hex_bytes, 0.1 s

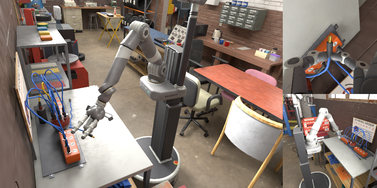R -259 774 845, -37 79 -49, -14 -57 -81, 4, tips 0 -16 157, 30 126 156, 0 12 159, -30 126 155. Base. Camera 904, 4 50 87, 100 -7 0

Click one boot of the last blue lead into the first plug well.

7617867A177E78D6C3FFF800800800800800800800800800800800800800800800
